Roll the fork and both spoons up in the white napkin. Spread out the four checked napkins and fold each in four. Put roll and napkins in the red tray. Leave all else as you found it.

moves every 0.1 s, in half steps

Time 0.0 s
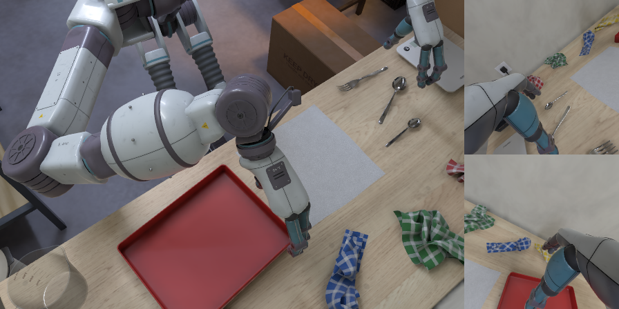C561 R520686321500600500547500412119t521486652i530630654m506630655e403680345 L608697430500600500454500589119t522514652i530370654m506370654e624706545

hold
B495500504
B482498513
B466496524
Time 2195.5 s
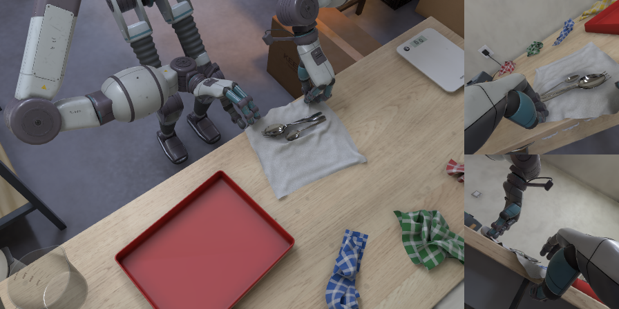C561 R507738412561546436532411466075t521510653i530606655m505606654e374708391 L552731428500600500435500576000t519449653i531443653m507436655e609660536

hold
hold
hold
R502500498
R505500494
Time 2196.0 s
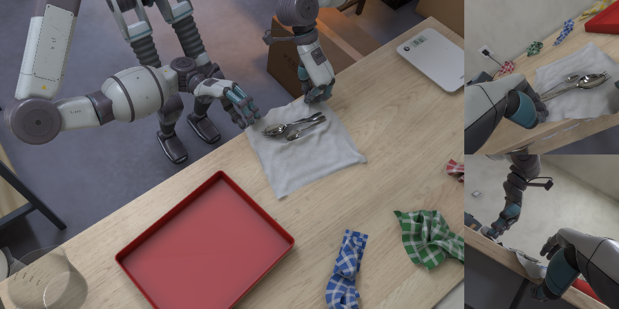C561 R507738412561546436532411466075t521510653i530606655m505606654e374708391 L552731428500600500435500576000t519449653i531443653m507436655e609660536

R507500493
R509500493
R509498493
R509498491
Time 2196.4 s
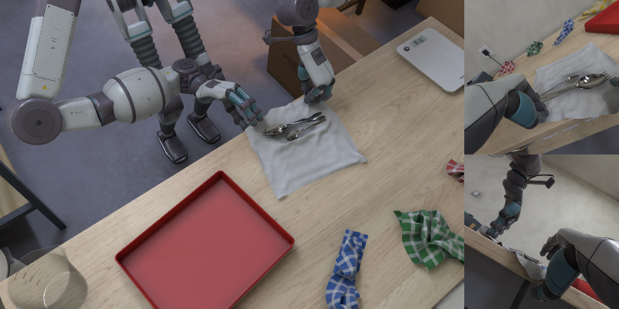C561 R509737410562546436532411466075t521510653i530606655m505606654e374708391 L552731428500600500435500576000t519449653i531443653m507436655e609660536

R507500491
R507500491
R507500491
R509500493
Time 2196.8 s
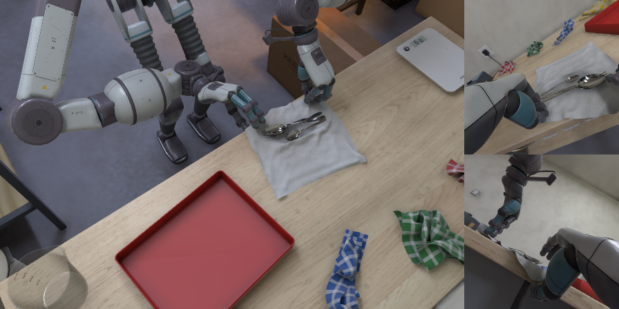C561 R510738408561546436532411466075t521510653i530606655m505606654e375707390 L552731428500600500435500576000t519449653i531443653m507436655e609660536

R509500493
R507500495
R504500496
R502500498
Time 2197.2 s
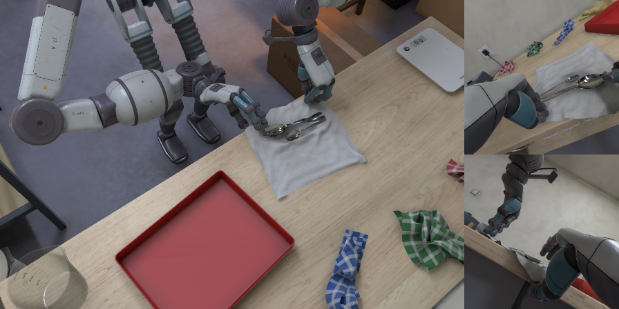C561 R512738407561546436532411466075t521510653i530606655m505606654e376707390 L552731428500600500435500576000t519449653i531443653m507436655e609660536

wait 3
Rt500503500i500499500m500499500
R500498500t500507500i500496500m500496500
Rt500510500i500492500m500492500e505494494
R498496502t500511500i500490500m500490500
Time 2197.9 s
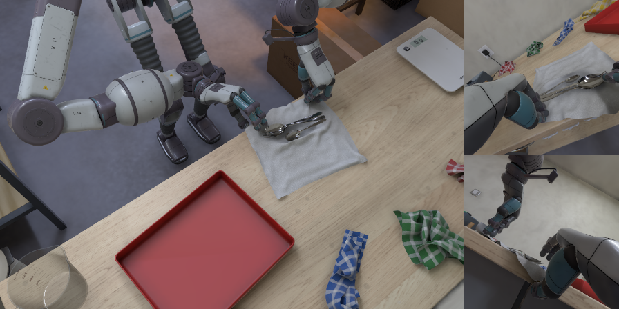C561 R512737407561546436532411466068t521515653i530603655m505604654e376707390 L552731428500600500435500576000t519449653i531443653m507436655e609660536

R498494502t500511500i500489500m500489500
R498494502t500509500i500489500m500489500
R500492502t500508500i500489500m500489500
R500492502t500509500i500495500m500494500
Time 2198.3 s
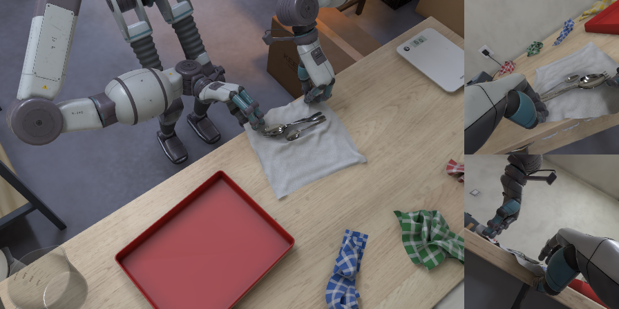C561 R511736407561546436532411466041t521526653i530588655m505588654e376706389 L552731428500600500435500576000t519449653i531443653m507436655e609660536

R500494500t500503500i500495500m500496500
R498494500t500504500m500497500
R498492500t500502499i500498499m501500500
R498492500t501510498i500494498m500498499
